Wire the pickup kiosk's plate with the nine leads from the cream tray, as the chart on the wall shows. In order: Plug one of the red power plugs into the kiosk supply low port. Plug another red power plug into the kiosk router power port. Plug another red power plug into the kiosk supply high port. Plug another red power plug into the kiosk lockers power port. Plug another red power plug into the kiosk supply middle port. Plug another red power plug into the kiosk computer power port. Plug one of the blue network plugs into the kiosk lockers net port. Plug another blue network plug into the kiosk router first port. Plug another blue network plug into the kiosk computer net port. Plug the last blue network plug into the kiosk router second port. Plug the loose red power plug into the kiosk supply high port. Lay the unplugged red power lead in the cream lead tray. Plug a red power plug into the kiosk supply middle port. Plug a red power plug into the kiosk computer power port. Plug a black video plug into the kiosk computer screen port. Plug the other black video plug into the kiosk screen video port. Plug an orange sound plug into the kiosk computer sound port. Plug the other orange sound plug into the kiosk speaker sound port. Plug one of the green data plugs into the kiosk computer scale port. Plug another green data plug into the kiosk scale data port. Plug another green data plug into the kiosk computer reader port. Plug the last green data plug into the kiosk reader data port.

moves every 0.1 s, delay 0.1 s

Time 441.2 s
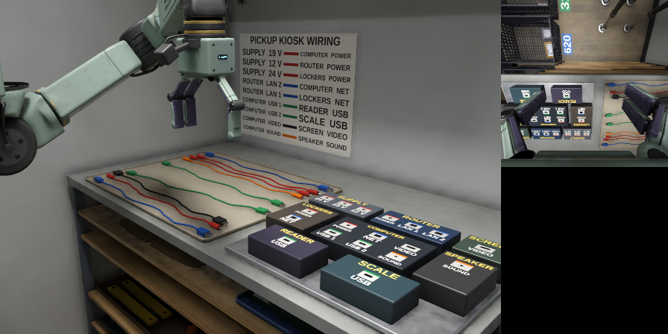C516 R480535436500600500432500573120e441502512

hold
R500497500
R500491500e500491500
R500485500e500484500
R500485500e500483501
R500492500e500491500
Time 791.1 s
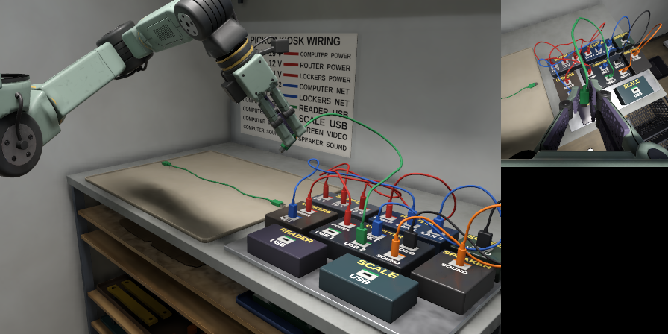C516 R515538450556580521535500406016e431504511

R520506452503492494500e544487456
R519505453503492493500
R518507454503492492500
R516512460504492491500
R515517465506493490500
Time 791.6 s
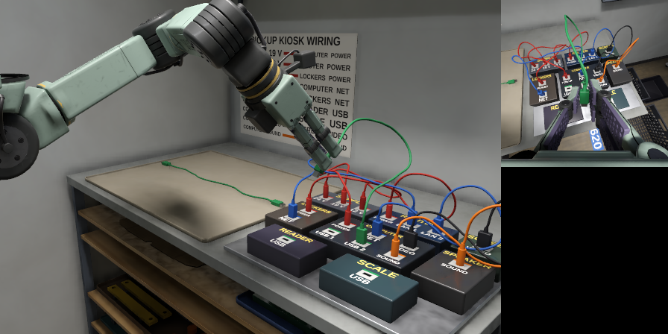C516 R526541424561571534549500413016e456499488

R512522472508493488500
R510525477509492487500
R508528481509492487500
R508529483509492487500e520513454
R508528487510494488500e516514457
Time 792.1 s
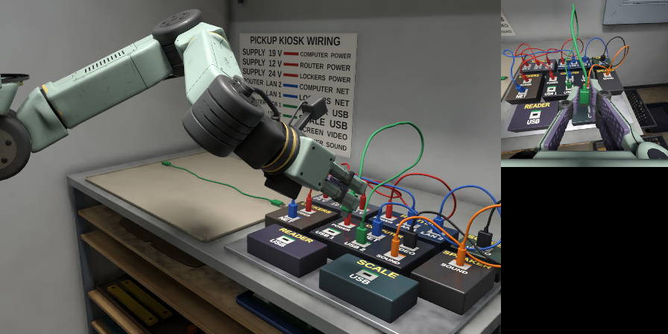C516 R533553410568551553562500421016e470501463

R509526490510495489500
R509523496508496490500
R509521501507498492500
R508517504506499494500
R506513505505500495500
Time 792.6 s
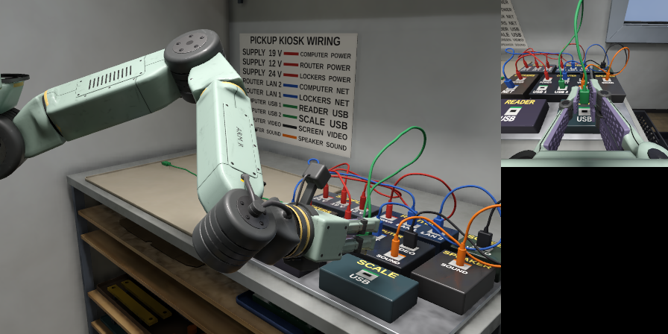C516 R537566406570528566568500427016e477510446

hold
R501502501
hold
hold
R500506500
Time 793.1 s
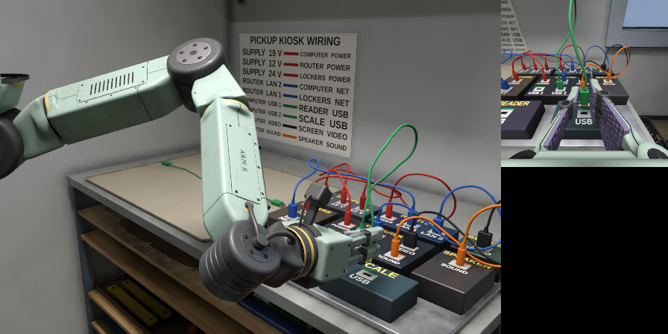C516 R539569407571522567568500427016e478513444

R501512500
R501513500
R500509500
R500506501
R500504501
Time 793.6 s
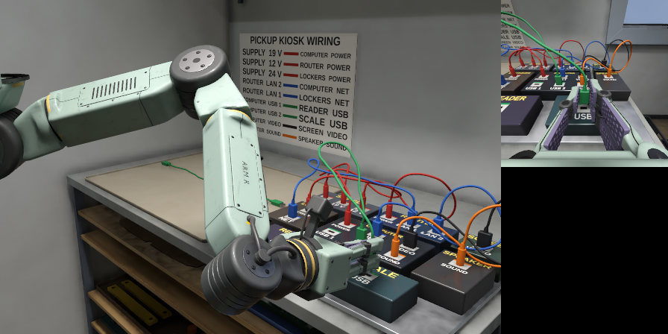C516 R539574407571522567568500427016e479516443

R501504501
R501504501
R500504500
R500504500499500501500
R499504500
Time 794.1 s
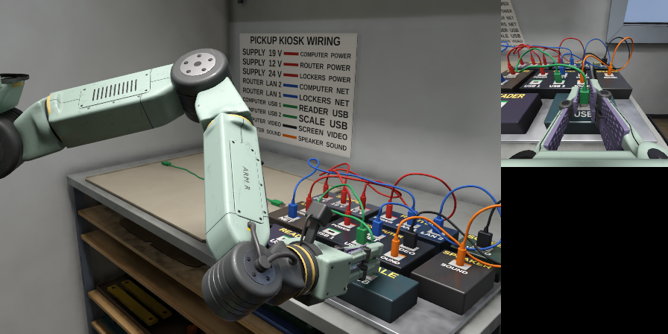C516 R539575407571521567568500427016e479517443

R499505500
hold
hold
hold
R499506500499500502500
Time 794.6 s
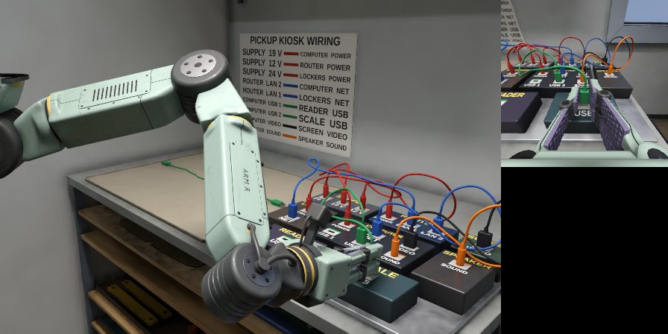C516 R539576407571521567568499427016e479518443

R500508500
R500510500e500500498
R500511500498500503500e499496496
R500511500e499496496
R500511500e499496497
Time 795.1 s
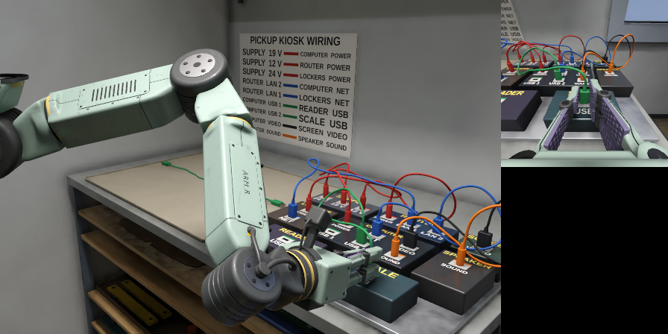C516 R539577407571522567569499427016e479517442

R501513500
R501515501498500504500
R501515501
hold
hold
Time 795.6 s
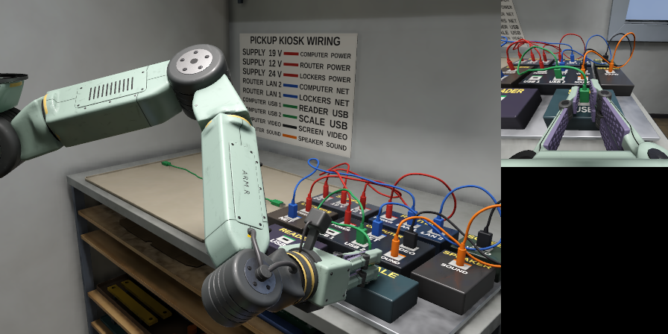C516 R539578407571522567569499428017e479516441

R501508501499501502500
R501504500500501501500
R500501500501500501500
R500499500501500500500
hold
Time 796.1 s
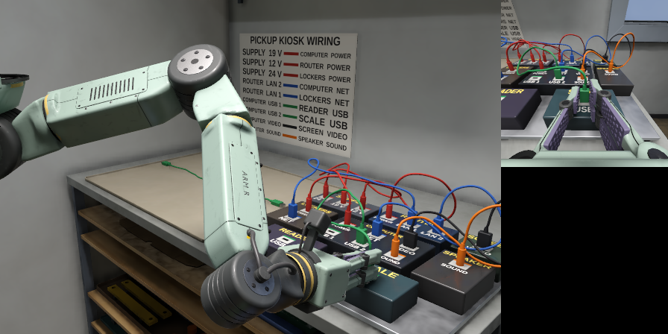C516 R539578407571522567569500427016e479516440

hold
hold
R500500500
R500501500500500500511
hold
hold
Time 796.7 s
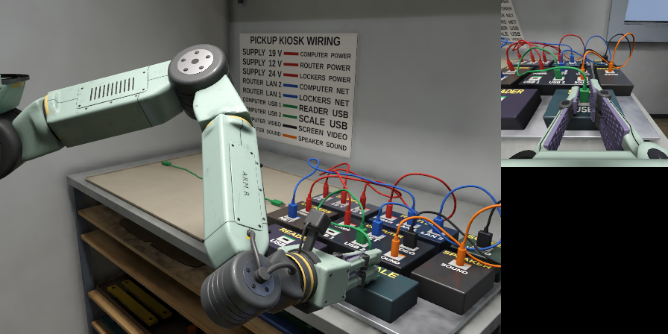C516 R539578407571522567569499427018e479516440

R500500500
R499499499
R496497496498500502500
R492494493496500504500
R490489492494499507500
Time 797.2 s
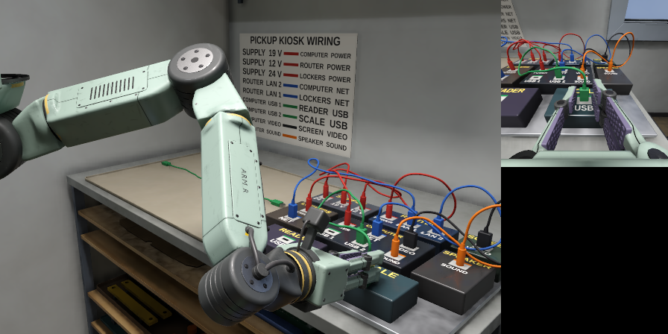C516 R538577406571524566568499427027e479515441

R489484493492499509500
R491478496490498510500
R493474499489497511500
R494470502488496513500
R495468505488495513500
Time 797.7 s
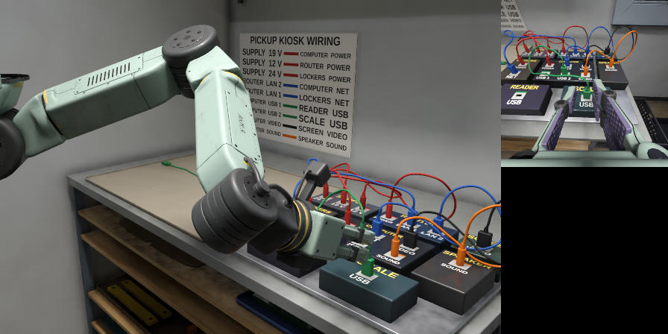C516 R533566404562547562571500430027e476508447

R496468509488493512500
R496468514488491511500
R495470518489489509500
R495469522489487508500
R495470524489487507500
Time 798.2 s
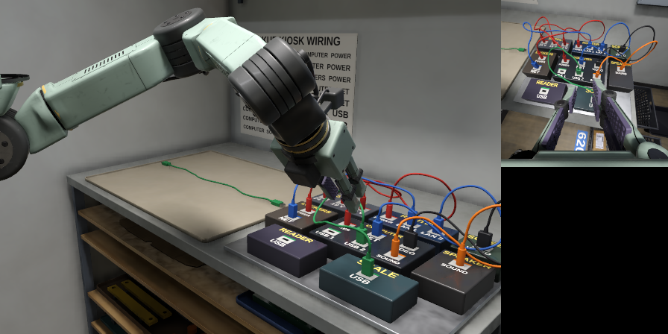C516 R530549411541571557581500441027e471500458

R495472526489487507500
R494478530490486506500
R493483536490486505500
R492491543491487504500
R492496548492487503500
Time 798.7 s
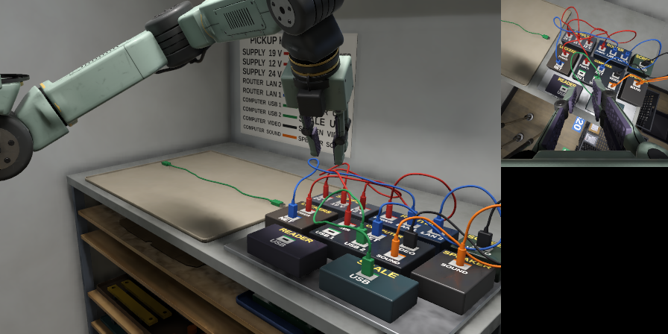C516 R527537427520585548593499463027e465497470

R492500552492486503500
R491501551492487503500
R491502553491487502500
R491502553491487502500
R490502553492487502500
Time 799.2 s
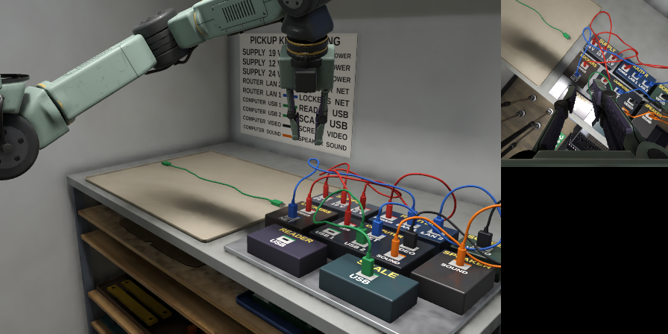C516 R522537454506593537599499486027e454499489

R491501552492487501500
R491501552492487500500
R491502552491487500500
R492503551491487500500
R492504551492487499505e473501519
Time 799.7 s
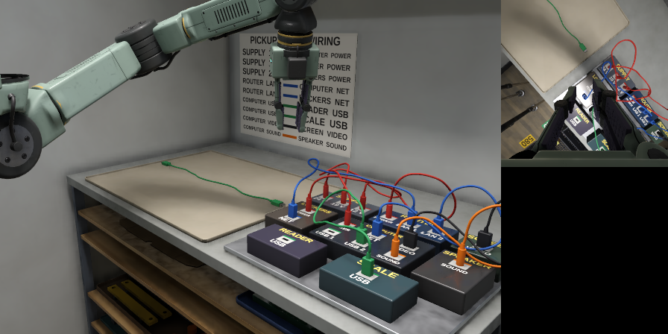C516 R517538482498598521599500511027e441503505

R492509545492486498500e475502517
R493514538491486498515
R495523530490486497500
R497529524491485497517
R497532518491484496500
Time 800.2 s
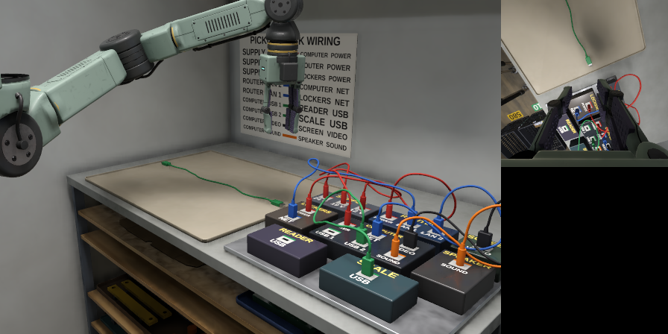C516 R513546503499600504594500535043e429508514

R498535516491484495517
R498536515492485495500
R498535515493486495505
R498534515494487496500
R498532514495489496500
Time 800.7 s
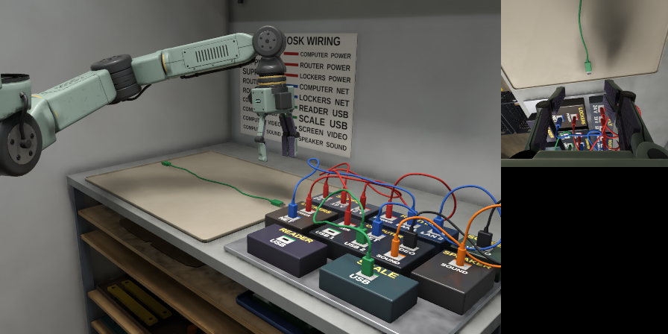C516 R512564511508599490580500560066e420521522

R498527511496492497500
R498521509498493498500
R499512505
R500504501
hold
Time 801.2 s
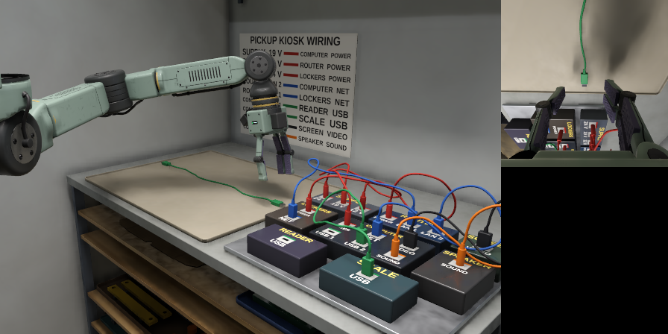C516 R511575516513598486572500569066e414529525

hold
R500506501500500500488
R499513501500500500470
R498519502e496514502
R498520502500500500467
R499519501
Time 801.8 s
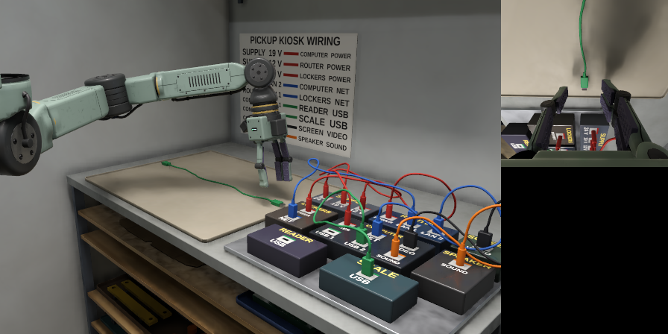C516 R511580516513598487572500569052e413533526

R499516501
R499512501
R499509501
R500508500
R501507500
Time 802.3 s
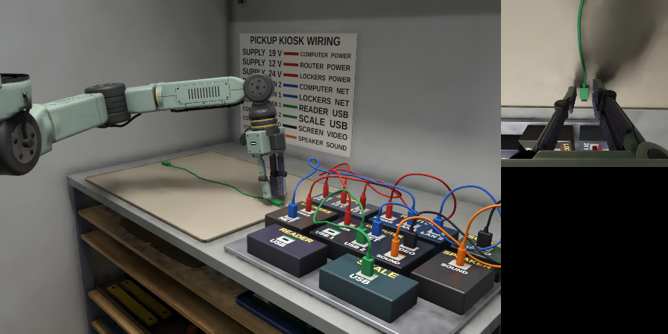C516 R510588517513598486572500569027e412537526

R500506500
R500505500
R500503500
hold
R500501500500500500483
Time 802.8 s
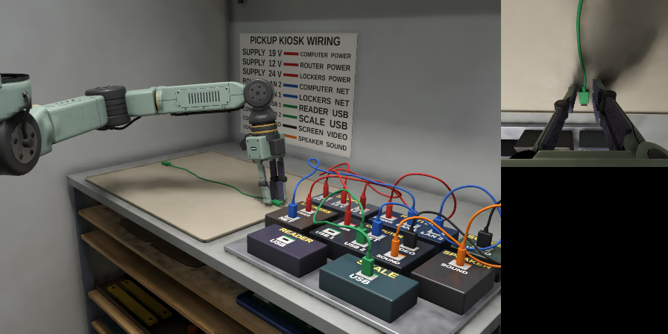C516 R510591517513598487572500569027e412538526

hold
hold
hold
hold
hold
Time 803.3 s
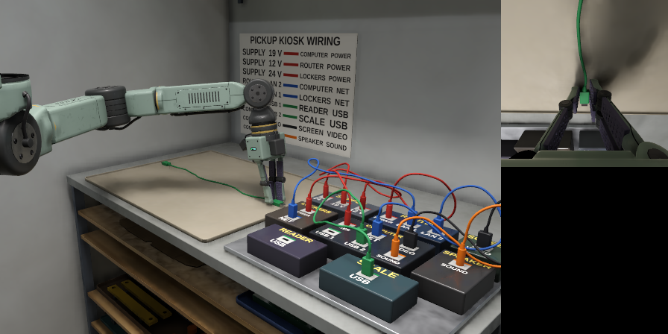C516 R510591517513598487572500569017e412538526

hold
hold
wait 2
R499493501500501500500
R499484501501503501500
R498477499503505503500
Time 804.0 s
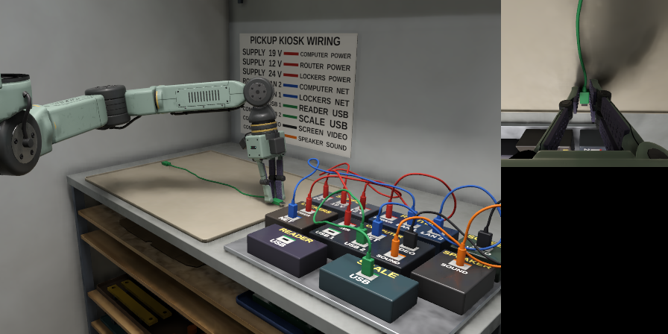C516 R510589517513598487573500569016e412538526

R496474496505508504500
R495475492506510505500
R494477489507512506500
R493478485509514506500
R492480483510515506500
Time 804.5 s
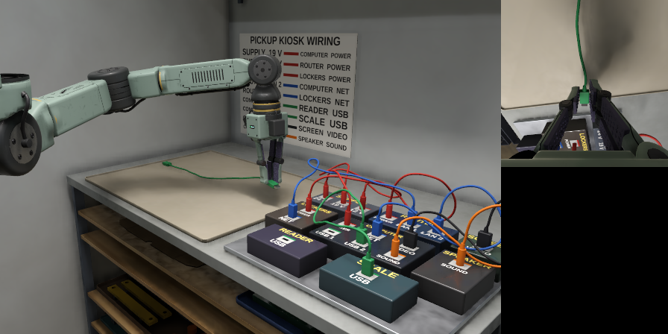C516 R507576513503600496583500555016e416528524

R491481481510515506500
R492483481510514505500
R494485479511514504500
R495486476512514504500
R496488473512514504500
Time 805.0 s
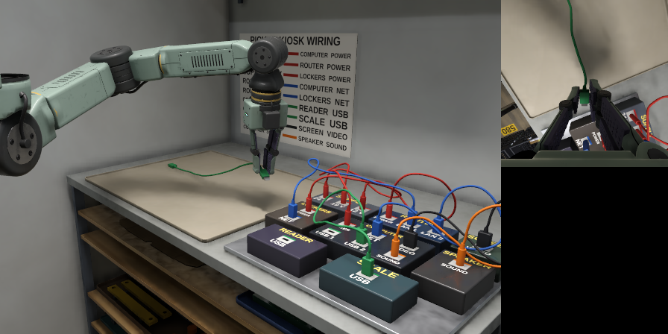C516 R504567503496599516595499531016e420516521

R497490472512513503500
R498491470513513502500e518486487
R499492470513513502500
R499492470513513501500
R499492470513513501500
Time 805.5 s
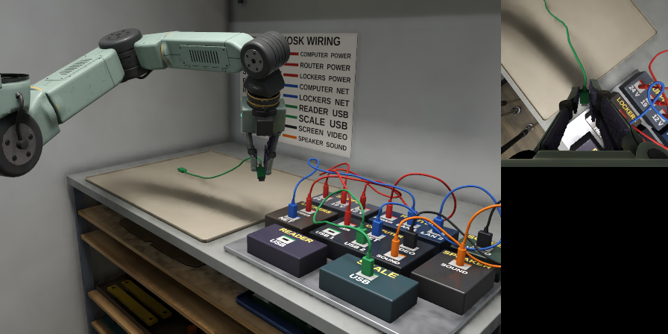C516 R502562487498592540600500506016e428508515

R498491469513513500500
R499491469513513499500
R501493470513513498500
R504494470513513498500
R508496471513513497500
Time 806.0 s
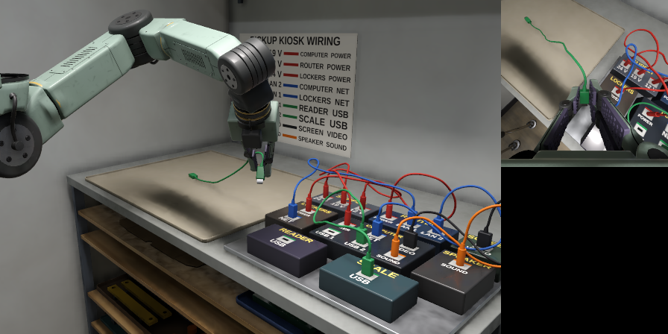C516 R502558471512579560598500482016e438499505

R512499472512513497500
R517501473513513496500
R520503473513513495500
R521504473512513494500
R522504474512513493500
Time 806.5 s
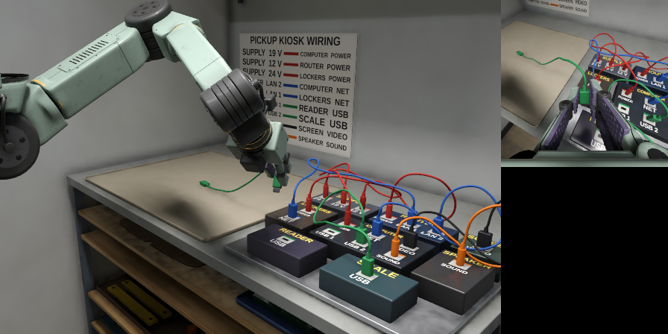C516 R511558456532561572591500459016e450494491

R522504476512513493500
R522506477511513493500
R522509483511513492500
R521512489510513492500
R520515497509512492500
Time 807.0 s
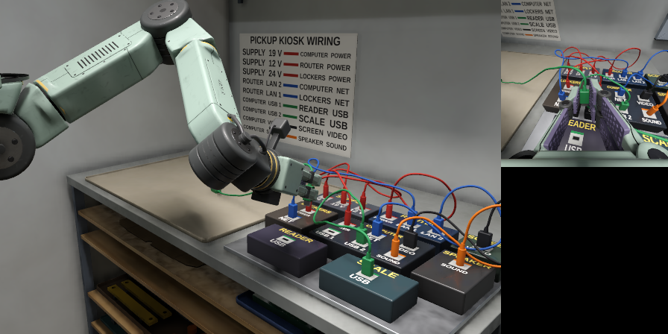C516 R523561445555539573580500440016e461496477

R519516502508511492500
R517515504507509493500
R513513504505507494500
R507508503503504497500
hold
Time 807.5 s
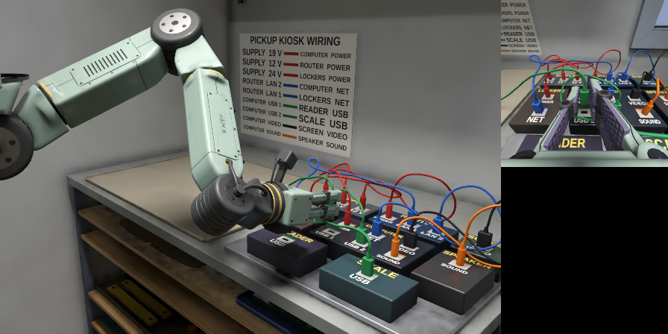C516 R531569446571522567569500427016e465501474

hold
hold
R500506501
R500512502
R500512501
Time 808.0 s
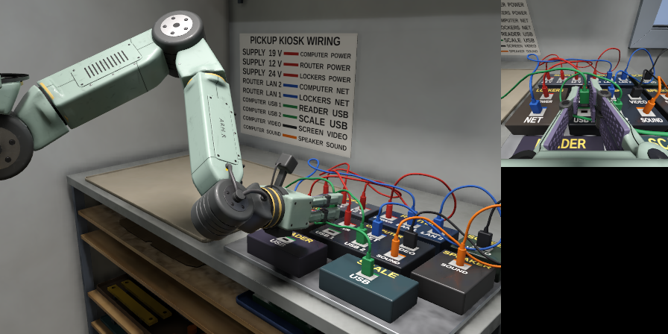C516 R532571447571522567568500427016e466501474

R500510500
R501506500
R501504501
R500503501
R500503501
